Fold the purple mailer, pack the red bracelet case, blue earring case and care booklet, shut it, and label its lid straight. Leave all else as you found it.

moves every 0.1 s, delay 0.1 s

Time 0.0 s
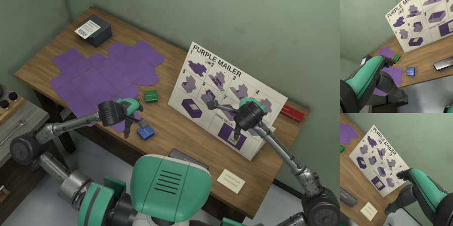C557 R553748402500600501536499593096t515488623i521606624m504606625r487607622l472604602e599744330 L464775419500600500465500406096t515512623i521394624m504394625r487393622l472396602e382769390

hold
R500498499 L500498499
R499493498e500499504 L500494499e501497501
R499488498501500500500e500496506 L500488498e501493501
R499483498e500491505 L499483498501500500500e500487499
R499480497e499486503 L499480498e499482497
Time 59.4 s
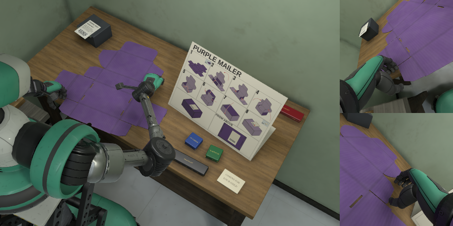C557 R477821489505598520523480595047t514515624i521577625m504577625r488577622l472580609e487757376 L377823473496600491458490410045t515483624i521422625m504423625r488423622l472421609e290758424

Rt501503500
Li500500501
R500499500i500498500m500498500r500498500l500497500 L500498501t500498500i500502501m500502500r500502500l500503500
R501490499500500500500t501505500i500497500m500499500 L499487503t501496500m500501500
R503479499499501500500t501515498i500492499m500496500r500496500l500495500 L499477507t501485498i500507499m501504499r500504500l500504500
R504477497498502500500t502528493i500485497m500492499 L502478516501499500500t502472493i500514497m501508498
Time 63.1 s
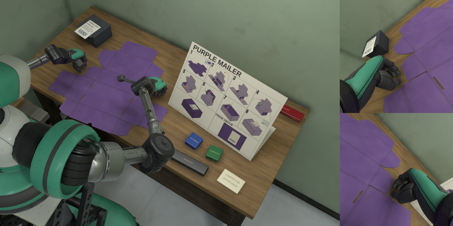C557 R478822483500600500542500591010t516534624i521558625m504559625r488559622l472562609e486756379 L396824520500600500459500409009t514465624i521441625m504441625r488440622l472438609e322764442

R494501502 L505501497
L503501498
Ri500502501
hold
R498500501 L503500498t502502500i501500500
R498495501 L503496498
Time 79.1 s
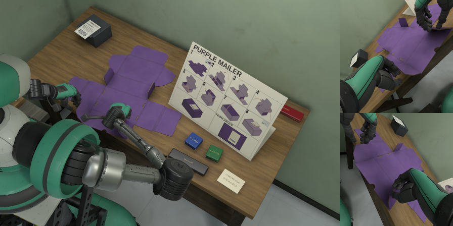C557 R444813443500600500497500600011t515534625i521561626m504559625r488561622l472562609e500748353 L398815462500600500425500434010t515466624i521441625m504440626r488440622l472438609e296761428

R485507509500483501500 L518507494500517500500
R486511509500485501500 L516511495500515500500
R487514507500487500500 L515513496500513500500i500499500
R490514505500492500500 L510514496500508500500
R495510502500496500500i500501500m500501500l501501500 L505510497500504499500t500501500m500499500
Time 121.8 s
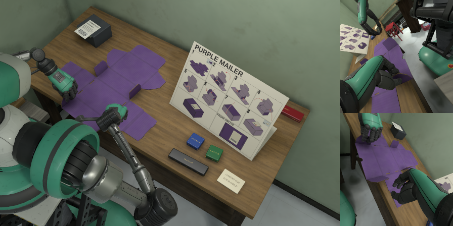C557 R444802433500600500503500600014t515534624i521561625m504564625r487563622l472565609e487762335 L388816473499600501417499556000t516464624i521450625m504448625r487448623l472446609e302749446

R504499496499510500500t500504499i500497500m500499500 Lt506462477m501510494l501502499
Rt499494502i500502501m500499501 Li501522489m500511495r501506497
L500500500t504464479i500523488r501505498
Ri500502500m500499500
hold
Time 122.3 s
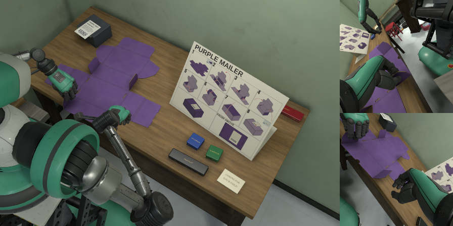C557 R446802432500600500519500598012t515534624i521561626m504562626r487562622l472564609e484764334 L388816473499600500417499556000t517460623i520448625m504449624r488451621l473448608e302749446

R503501500t500501500i500499500m500499500r500499500l500499500 L501500499
R516503503500502500500t500501500 L504500495500499499500
R531506506500504500500i500498500m500498500r500498500l500499500 L508499491500498499500
R538507508500504500500t500501500l500499500 L511499489500497500500e501499501
R537506508500503500500 L512500488
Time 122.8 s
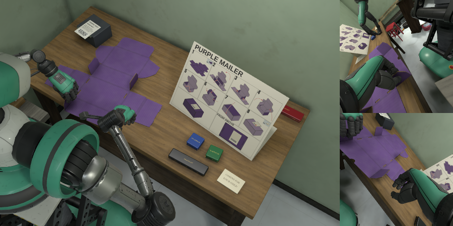C557 R452803433500600500522500598012t515533624i521560625m504560625r487561622l472563609e487762333 L389816471500600500416500555000t517460623i520448625m503450624r488451621l473448608e302749446

R523503505501502500500 L511499489500498500500t501469484i499520489m501507495r500503499l500499501
R508501502 L510500489500498500500t500475488i499518491m501506496r500501499
L510500489500497500500m501506497r500501499
L510499488t500472486m501506497r501502499l500501500
L511499488500498500500t500468483i497520489m501507496
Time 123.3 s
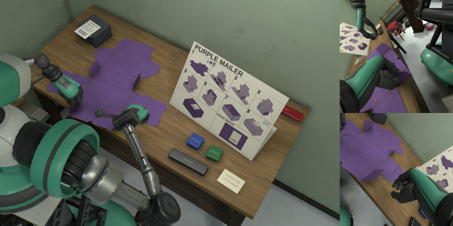C557 R463805435500600500525500597010t515534624i521559625m504559625r487560622l472562609e489758332 L395816465499600500414499551000t517461623i522448625m504450624r488452621l473447609e303750446

L510500489500498500500t501465480i496522488m501508495
L507500493t501466481l500501500
Lt499473487i498519491m500506497r500501499
Lt498475488i498518491r500501500
Ll500501500
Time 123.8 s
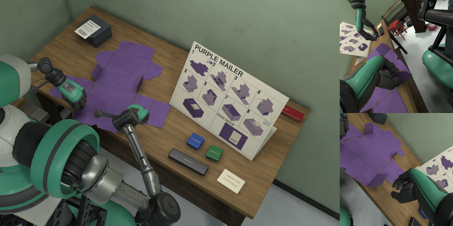C557 R462805435500600500525500597010t515534624i521559625m504559625r487560622l472562609e489758332 L399816460499600500413499549000t517461623i521448625m504450624r488452621l473449609e305751446

hold
hold
R497513505500502500500
R494524511500504500500
R489524512
R484517510
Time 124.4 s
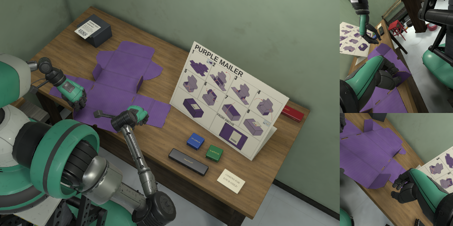C557 R461811438499600500528500596010t515534624i521559625m504559625r487560622l472562609e486762334 L399816461499600500413499549000t517461623i521448625m504450624r488452621l473450609e305751446

R480507509500494499500
R479498509500487500500
R480495508500483500500
R482497508500481500500
R482498508500480500500
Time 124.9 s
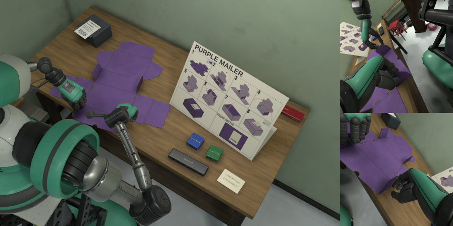C557 R450813443500600500509500600010t515534624i521559625m504559625r487560622l472562609e483766340 L399816461499600500413499549000t517461623i521448625m504450624r488452621l473450609e305751446

R481500508500480501500
R480503508500480501500 Lt497475488l500501500
R481506509500481501500
R482511508501483501500i500501500
R484515507501485501500
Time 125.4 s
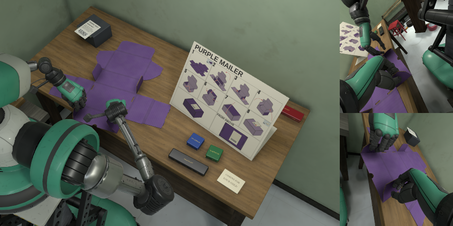C557 R440815448500600500473500596010t515534624i521558625m504559625r487560622l472562609e485765348 L399816461499600500413499549000t516461623i521448625m504450624r488452621l473451609e305751446

R489516504500491500500
R494514502500496500500
hold
R500505499i500503501
R500504498i501504502
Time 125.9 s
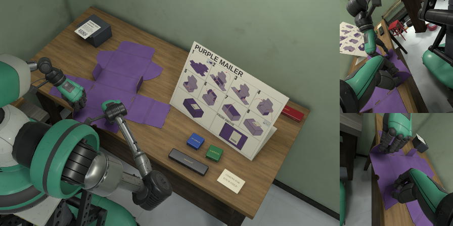C557 R436820450500600501462499592009t515534625i521556624m504559625r487560622l472562609e484766352 L399816461499600500413499549000t516461623i521448625m504450624r488452621l473451609e305751446

Ri501505502
Ri501506502
hold
R500502498t500498500i501509502m500502500r500502500l500502500
R501493498i501510503
R502481498t500498500i501511502m500502500r500502500l500502500 Lt496475488i498519490
R504472499t500498500i500507501m500502500r500502500l500502500
R504470499
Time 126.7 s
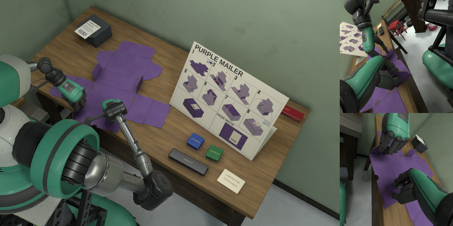C557 R437817449500600500462500592016t515532625i522566627m504561625r487562622l472564609e485766351 L399816461499600500413499549000t516461623i521448625m504450624r488452621l473451609e305751446

R504471499t500497500i499499499m500503500r500503500l500502500e510490504 Lt497471485i497521489m501507496r500502499l500501500
R503473499i499496499r500502500l500502500 Lt498467482i497523487m501508495r500503499
R502483500i500496499 Lt499464479i497525486m501509495
R500494500 Lt499466482i498524487m501508496l500499500
Lt497474487i499520489m500506497
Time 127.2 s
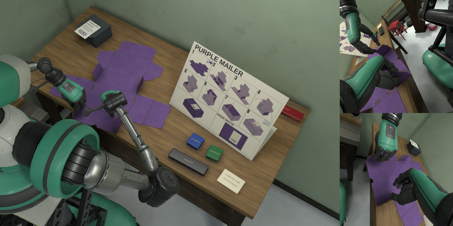C557 R438803449500600500462500592021t514529624i521565626m504565625r487565622l472567609e489761352 L399816461499600500413499549000t516461623i521448625m504450624r487452621l472452609e305751446

Lt496476489i499519490m500505497
hold
Ll500501500
R501500502500499500500t501498500i500502500m500502500r500502500l500502500
R503500515500492500500
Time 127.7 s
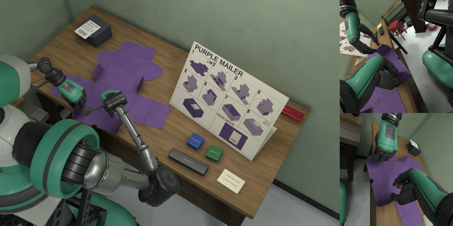C557 R438803449500600500462500592021t514529624i521565626m504565625r487565622l472567609e489761353 L399816461499600500413499549000t516461623i520449625m505450624r487452621l472451609e305751446

R506500529500485500500t500498500r500502500l500502500
R508500537500481500500t500497500i500503500m500503500r500503500l500503500
R507500537500480501500t500498500i500502500m500502500l500502500
R507500536500480501500t500496500i500504500m500504500r500504500l500504500
R507501534500481500500t500498500i500502500m500502500r500502500l500502500
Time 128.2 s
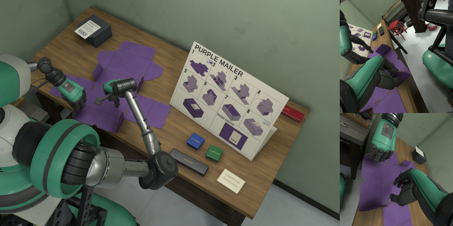C557 R441803463500600500439500579028t515526625i521568626m504568625r487569622l472571609e488759367 L399816461499600500413499549000t516461623i520449625m505450624r487452621l472452609e305751446

R505507529501481500500t500496500i500504500m500504500r500504500l500504500
R504514523501480500500t500498500i500502500m500501500r500501500l500502500
R503522516501480500500t500496500i500504500m500504500r500504500l500504500
R502527511501481500500t500498500i500501500m500502500r500502500l500502500 Lt497481492i500515493m500504498r500502499l500499500
R501530507500484500500t500497500i500502500m500503500r500503500l500503500 Lt499493498i500505498m500501499r500501500l500499500
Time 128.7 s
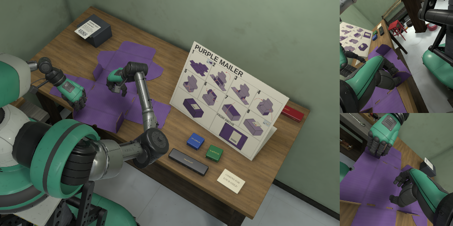C557 R444809477500600500415500552036t515521624i521573626m504572625r487573622l472575610e480757385 L399816461499600500413499549000t516461623i520449625m505450624r487452621l472452609e305751446

R500528505500487500500 Lt500501500i500499500m500499500r500499500
R500525502 Lt500501500i500499500m500499500r500498500l500499500
R500519501501498500500 Lt500499500r500499500l500501500
R501511500 Lt499500500r500499500l500499500
R502508498500500499500i499502500 Lt499503500i500497500m500496500r500496500l500496500
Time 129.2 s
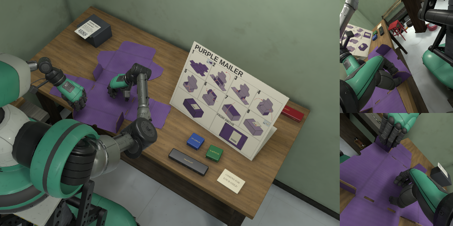C557 R444822480499600500406499535042t515518624i522574626m504575625r487576622l472578610e472756394 L399816461499600500413499549001t516463624i519446625m505448624r487450622l472450609e305751446

Lt499508500i501491500m500490501r501492500l499487501
Lt500508500i501491500r500487500l500487501
Lt500503500r500491500l500491500
Ri499502500m501500500 Lt500501500i501497500m500496500r500493500l501494499
Lt500501500i501497500m500496500r500496500l501495499
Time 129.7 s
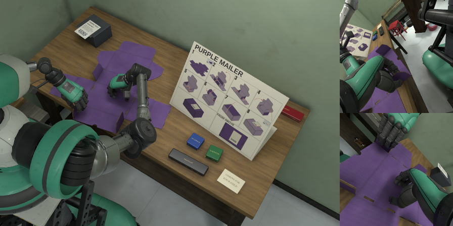C557 R444822480500600500406500535042t515518624i521574625m504575625r487576622l472578610e472756394 L399816460499600500413499549017t515471624i520438625m504439625r487438621l472437610e305751446

Rt499501500i500503500 Lr500497500
R501507499 Ll500498500
L500499501t500503500i500497500m500497500r500497500l500497500
L500494501
L500486501500499500500t500503500i500497500m500497500r500497500l500497500
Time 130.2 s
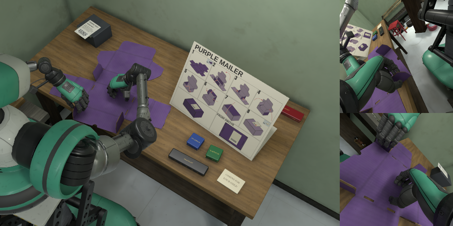C557 R444822480500600500406500535042t515518624i521575625m505575625r487576622l472578610e472756394 L399815460499600500413499549024t515473624i521433625m504433625r487433622l473431609e304751446

Ri500503501m499501501 L498475503500496500500
L494468506500493500500m499500500r501500500l500500501
L489476511500488500500t500500501i500501500r500501500l500501500
L485490514500483500500t500498500m500502500r500502500l500502500
L483498516499481500500t500496500
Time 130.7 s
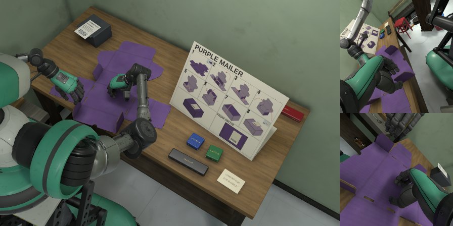C557 R444822480500600500406499535042t515518624i521575625m504575625r487576622l472578610e472756394 L396803463500600501407499536028t515475624i521432625m504432625r488432622l473430609e299746446

L483500516499481500500t501488497i499505499m500504499r500502500l500501500
Ri500504501 L483500516500480500500t501500500i500500501m500501500l500501500
L483500516500480500500t501493499i500503500m500502500r500502500l500502500
L483500516500481500500t499504502i500500501m500500501
L483500517500481500500t500498500i500502500m500501500r500502500l500502500
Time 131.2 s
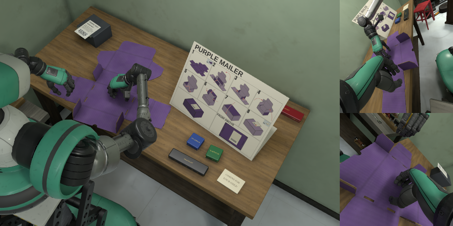C557 R444822480499600500406499535042t515518624i521575626m504575625r487576622l472578610e472756394 L387803471500600500400500500017t516467623i521435625m504435625r488434621l472432609e289740441

L483501516500481500500t500490497i500507498m500504499r500501500
L483501516500481500500t499501500i500502500m500502500r500502500l500502500
Rt498501501 L483501516500480500500t499500500i500501500r500501500
L483501516500480500500t499505502i500499501m500501501r500502500l500502500
Ri500505500 L484502516500481500500t500499500i500501500m500501500
